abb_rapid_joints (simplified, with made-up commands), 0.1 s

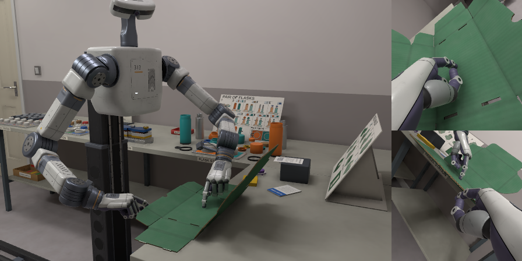R joints -32 20 21 104 97 -54 -87, 344 -302 769, 38 32 -87, 66 57 50, 0, tips 33 78 95, 29 106 123, 6 40 64, -10 38 59, -22 37 54. L joints 50 15 -74 79 66 -48 -24, 508 -88 807, 1 -5 -100, -22 97 -5, 0, tips 33 -78 94, 28 -111 121, 6 -40 64, -10 -38 59, -22 -37 55. Torso joints 744. Base. Camera 1060 -1052 1280, -53 82 -20, 84 55 0
T_ROB_R: MoveAbsJ [-32.5,19.9,21.2,103.7,97.4,-53.9,-87.4], v10, fine, tool0;
T_ROB_R: g_MoveTo 0.0;
T_ROB_R: Set_thumb [32.6,78.3,94.9];
T_ROB_R: Set_index [28.9,105.9,122.7];
T_ROB_R: Set_middle [5.5,40.3,63.8];
T_ROB_R: Set_ring [-9.6,37.8,58.8];
T_ROB_R: Set_little [-21.8,37.0,54.1];
T_ROB_L: MoveAbsJ [49.5,14.8,-74.3,78.8,66.2,-48.2,-23.6], v10, fine, tool0;
T_ROB_L: g_MoveTo 0.0;
T_ROB_L: Set_thumb [32.5,-78.3,94.1];
T_ROB_L: Set_index [28.5,-110.9,120.7];
T_ROB_L: Set_middle [5.5,-40.1,64.0];
T_ROB_L: Set_ring [-9.8,-37.6,58.9];
T_ROB_L: Set_little [-21.7,-37.4,54.7];
Set_torso [744.5];
Set_base [0.0,0.0,0.0];

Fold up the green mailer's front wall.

T_ROB_R: MoveAbsJ [-31.7,23.0,21.3,107.3,96.4,-54.4,-81.6], v200, fine, tool0;
T_ROB_R: Set_thumb [32.3,78.4,95.0];
T_ROB_R: Set_index [28.6,110.4,121.4];
T_ROB_R: Set_middle [5.5,40.4,63.7];
T_ROB_R: Set_ring [-9.5,37.1,59.4];
T_ROB_R: Set_little [-21.7,36.9,54.1];
T_ROB_L: MoveAbsJ [49.9,13.9,-75.4,77.3,65.1,-49.6,-22.8], v80, fine, tool0;
T_ROB_L: Set_thumb [32.2,-78.3,94.6];
T_ROB_L: Set_index [27.8,-101.1,123.9];
T_ROB_L: Set_middle [5.5,-40.1,63.9];
T_ROB_L: Set_ring [-9.8,-37.7,59.1];
T_ROB_L: Set_little [-21.5,-37.4,54.6];
Set_base [0.1,0.0,0.0];
